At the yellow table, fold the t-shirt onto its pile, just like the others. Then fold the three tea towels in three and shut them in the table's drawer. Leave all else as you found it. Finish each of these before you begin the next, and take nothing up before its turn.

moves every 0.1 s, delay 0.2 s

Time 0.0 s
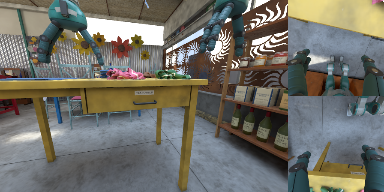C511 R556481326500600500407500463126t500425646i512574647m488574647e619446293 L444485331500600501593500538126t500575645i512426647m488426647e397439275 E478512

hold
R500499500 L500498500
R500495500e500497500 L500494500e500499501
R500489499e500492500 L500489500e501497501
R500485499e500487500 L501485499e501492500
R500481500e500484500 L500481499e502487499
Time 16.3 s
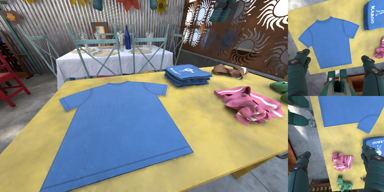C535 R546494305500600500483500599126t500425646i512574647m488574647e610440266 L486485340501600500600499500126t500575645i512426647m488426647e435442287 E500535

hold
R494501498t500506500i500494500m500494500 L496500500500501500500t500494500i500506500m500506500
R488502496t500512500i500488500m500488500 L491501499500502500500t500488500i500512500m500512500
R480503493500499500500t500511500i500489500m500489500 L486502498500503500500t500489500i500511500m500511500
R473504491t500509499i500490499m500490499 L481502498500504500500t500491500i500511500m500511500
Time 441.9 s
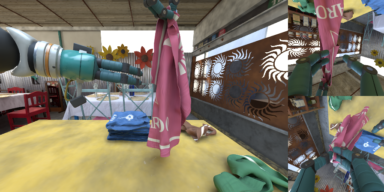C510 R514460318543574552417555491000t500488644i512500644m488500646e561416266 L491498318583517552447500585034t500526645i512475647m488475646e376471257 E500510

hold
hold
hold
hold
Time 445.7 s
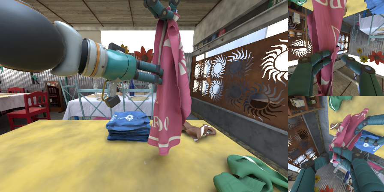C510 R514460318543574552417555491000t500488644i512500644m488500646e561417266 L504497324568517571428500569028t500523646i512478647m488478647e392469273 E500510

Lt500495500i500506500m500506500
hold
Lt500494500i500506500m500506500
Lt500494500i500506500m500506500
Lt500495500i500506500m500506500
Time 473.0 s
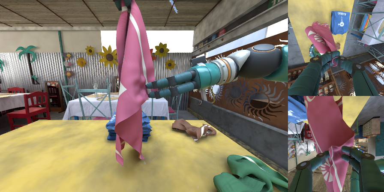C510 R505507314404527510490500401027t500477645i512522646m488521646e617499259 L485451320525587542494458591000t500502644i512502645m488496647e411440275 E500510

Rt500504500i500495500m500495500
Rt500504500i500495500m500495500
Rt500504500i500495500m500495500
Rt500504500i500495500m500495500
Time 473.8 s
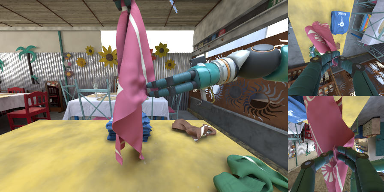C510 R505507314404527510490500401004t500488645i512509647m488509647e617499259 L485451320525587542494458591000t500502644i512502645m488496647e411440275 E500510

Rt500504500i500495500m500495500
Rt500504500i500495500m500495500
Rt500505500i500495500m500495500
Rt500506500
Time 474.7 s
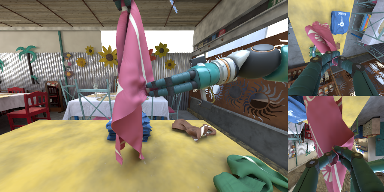C510 R505507314404527510490500401000t500494646i512503648m488502647e617499259 L485451320525587542494458591000t500502644i512502645m488496647e411440275 E500510

R500500501
R500500502
R500500502
R500500502
R500500502
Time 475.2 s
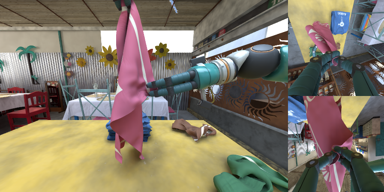C510 R505507315404527510490500401000t500494645i512503647m488501647e617499259 L485451320525587542494458591000t500502644i512502645m488496647e411440275 E500510

hold
R501500501
R501500501
R500500501
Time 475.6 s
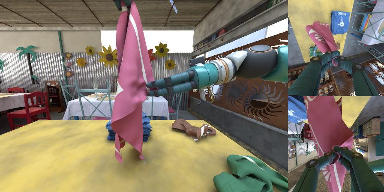C510 R505507315404527510490500401000t500494645i512503647m488501647e616499259 L485451320525587542494458591000t500502644i512502645m488496647e411440275 E500510

hold
hold
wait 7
R503498500501500498500 L499500500
R506497500502501496500 L498501500
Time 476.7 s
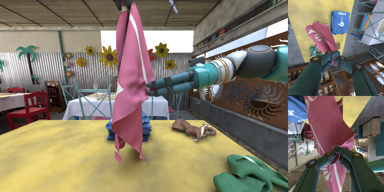C510 R505507315404527510490500401000t500494645i512503647m488501647e616499260 L485451320525587542494458591000t500502644i512502645m488496647e411440275 E500510

R509494500502501493500 L497502499501499501500
R512492500502502491500 L496502499
R514490500503502489500 L494502499501500501500
R516488500504503488500 L493503499501500502500
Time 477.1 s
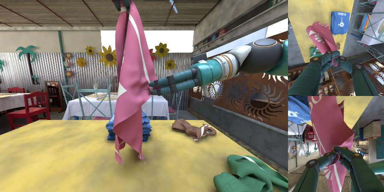C510 R509505316407534512489503401000t500494645i512503647m488501647e619492259 L485452319524587543494457590000t500502644i512502645m488496647e410440275 E500510

R516486499505503487500 L493503499
R516484499505502486500 L493503499501499501500
R515483499504502485500 L493503499501499501500
R514482500504503486500 L493503499501500502500
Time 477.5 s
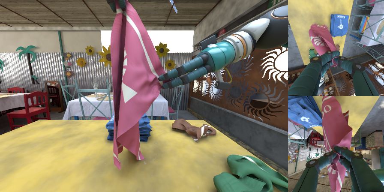C510 R516500316415550519486512402000t500494645i512503647m488501647e622478257 L481453319522587544495456590000t500502644i512502645m488496647e407441274 E500510

R513482500505503486500 L493503499501500502500
R512481500505503486500 L493503498i500515491
R510479500504503486500 L493503498501499502500
R507479500504503486500 L492503499
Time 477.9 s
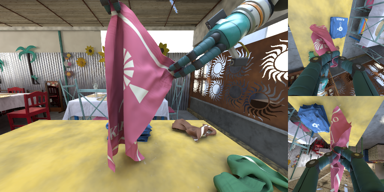C510 R522492316428565526485522404000t500494645i512502647m488501647e622466256 L478454319520587545495455589000t500502644i512502645m488496647e405442273 E500510

R507477500505503486500 L493503499501500502500
R506477500505503486500 L493503499
R504476500504503486500 L493503499501499501500
R503476500504503486500 L493503499501499501500
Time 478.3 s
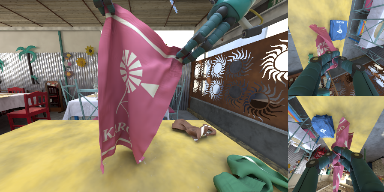C510 R527482316447577535487533407000t500495645i512502647m488501647e619456258 L475456318518587547496453588000t500502644i512502645m488496647e403442272 E500510

R501475500505503486500 L493503499501500502500
R499475499505503486500 L493503499501500502500
R499475500504503487500m500480488 L493503498501499502500
R499475500504503487500 L493503498
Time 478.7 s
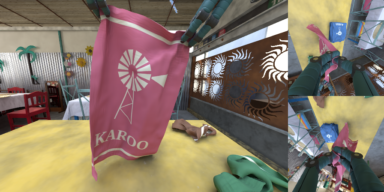C510 R528472317463583542490541409000t500495645i512502647m488501647e612447262 L472457318516586548496452588000t500502644i512502645m488496647e400443271 E500510

R499477500504502488500 L494502499501500501500
R499482500503502490500 L495502500501500501500
R499486500503502493500 L496502500
R499490500502501495500
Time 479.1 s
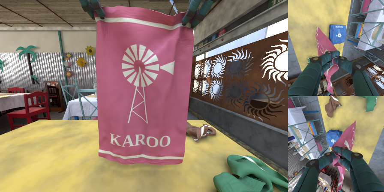C510 R528461317482586548495548412000t500495645i512502647m488501647e604439265 L469458317514586549496451587000t500502644i512502645m488496647e398444270 E500510

L499500499
R500499500
L500500500
hold
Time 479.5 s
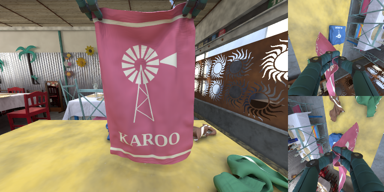C510 R528459317486586550497550413000t500495645i512502647m488501647e601437265 L468459317514586550496450587000t500502644i512502645m488496647e397444269 E500510

hold
hold
hold
hold
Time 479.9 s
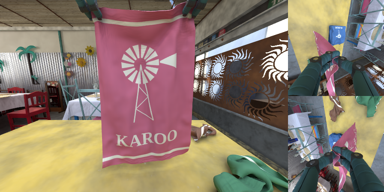C510 R528459317486586550497550413000t500495645i512502647m488501647e601437265 L468459317514586549496451587000t500502644i512502645m488496647e397444269 E500510

hold
hold
hold
hold
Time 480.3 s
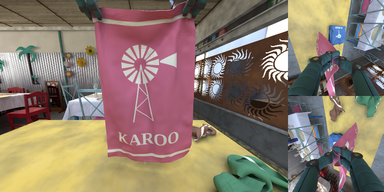C510 R528459317486586550497550413000t500495645i512502647m488501647e601437265 L468459317514586549496451587000t500502644i512502645m488496647e397444269 E500510

hold
hold
hold
hold
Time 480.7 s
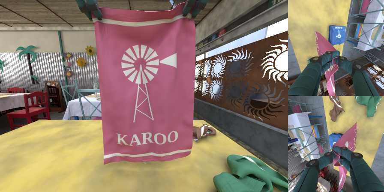C510 R528459317486586550497550413000t500495645i512502647m488501647e601437265 L468459317514586549496451587000t500502644i512502645m488496647e397444269 E500510

hold
hold
hold
hold
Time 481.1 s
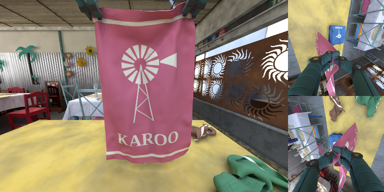C510 R528459317486586550497550413000t500495645i512502647m488501647e601437265 L468459317514586549496451587000t500502644i512502645m488496647e397444269 E500510

hold
hold
hold
hold
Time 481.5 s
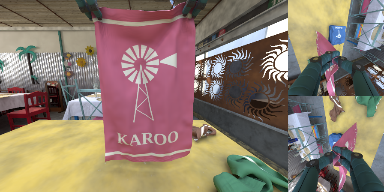C510 R528459317486586550497550413000t500495645i512502647m488501647e601437265 L468459317514586549496451587000t500502644i512502645m488496647e397444269 E500510

hold
hold
B500501500
B500503500
B500505500
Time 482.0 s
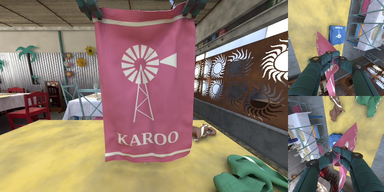C510 R528459317486586550497550413000t500495645i512502647m488501647e601437265 L468459317514586549496451587000t500502644i512502645m488496647e397444269 E500510

B500507500
B499510500
B499512500
B499514500
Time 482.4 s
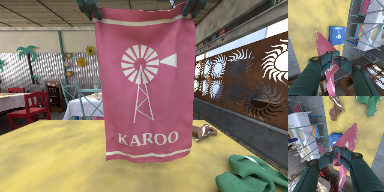C510 R528459317486586550497550413000t500495645i512502647m488501647e601437265 L468459317514586549496451587000t500502644i512502645m488496647e397444269 E500510

B499516500
B499518500
B499521500
B499523500
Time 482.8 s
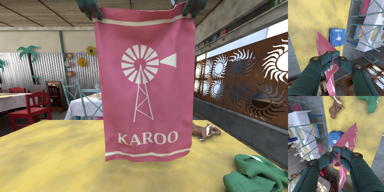C510 R528459317486586550497550413000t500495645i512502647m488501647e601437265 L468459317514586549496451587000t500502644i512502645m488496647e397444269 E500510

B499524500
B498526500
B498527500
B498529500
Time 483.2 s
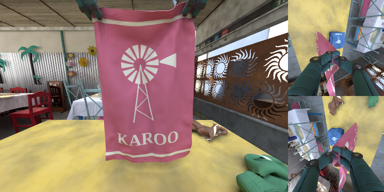C510 R528459317486586550497550413000t500495645i512502647m488501647e601437265 L468459317514586549496451587000t500502644i512502645m488496647e397444269 E500510

B499530500
B499532500
B498534500
B498535500
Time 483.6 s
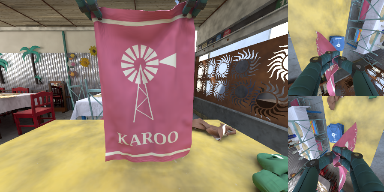C510 R528459317486586550497550413000t500495645i512502647m488501647e601437265 L468459317514586549496451587000t500502644i512502645m488496647e397444269 E500510

B498535500
B498536500
B498537500
B498538500
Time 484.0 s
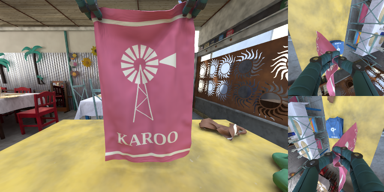C510 R528459317486586550497550413000t500495645i512502647m488501647e601437265 L468459317514586550496451587000t500502644i512502645m488496647e397444269 E500510

B497539500
B497539500
B498540500
B498540500
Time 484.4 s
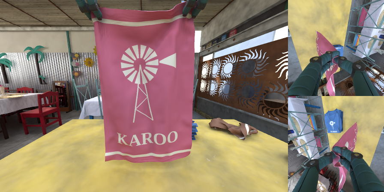C510 R528459317486586550497550413000t500495645i512502647m488501647e601437265 L468459317514586549496451587000t500502644i512502645m488496647e397444269 E500510

B498541500
B498540500
B498540500
B497540500
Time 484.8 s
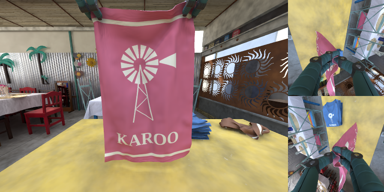C510 R528459317486586550497550413000t500495645i512502647m488501647e602437265 L468459317514586549496451587000t500502644i512502645m488496647e398444269 E500510

B497540500
B498539500
B498538500
B498538500
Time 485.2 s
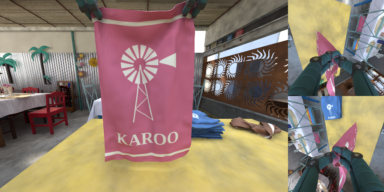C510 R528459317486586550497550413000t500495645i512502647m488501647e599437265 L468459317514586549496451587000t500502644i512502645m488496647e395444269 E500510

B498537500
B498536500
B498535500
B498534500
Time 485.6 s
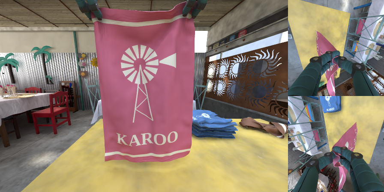C510 R528459317486586550497550413000t500495645i512502647m488501647e601437265 L468459317514586549496451587000t500502644i512502645m488496647e397444269 E500510

B498532500
B498531500
B498529500
B499528500
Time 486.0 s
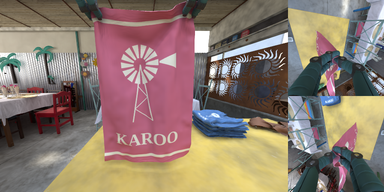C510 R528459317486586550497550413000t500495645i512502647m488501647e602437265 L468459317514586549496451587000t500502644i512502645m488496647e397444269 E500510

B499526500
B499524500
B498523500
B499521500
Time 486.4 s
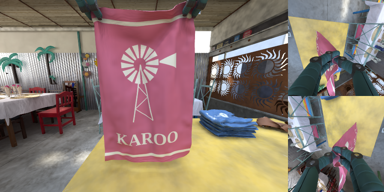C510 R528459317486586550497550413000t500495645i512502647m488501647e600437265 L468459317514586549496451587000t500502644i512502645m488496647e396444269 E500510

B499519500
B499517500
B499515500
B499512500
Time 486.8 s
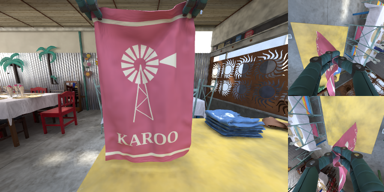C510 R528459317486586550497550413000t500495645i512502647m488501647e602437265 L468459317514586549496451587000t500502644i512502645m488496647e397444269 E500510

B499510500
B500508500
B500506500
B500503500
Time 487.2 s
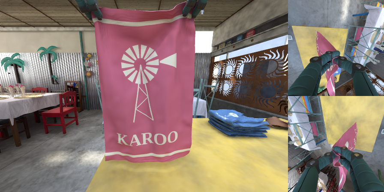C510 R528459317486586550497550413000t500495645i512502647m488501647e601437265 L468459317514586549496451587000t500502644i512502645m488496647e397444270 E500510

hold
hold
hold
hold
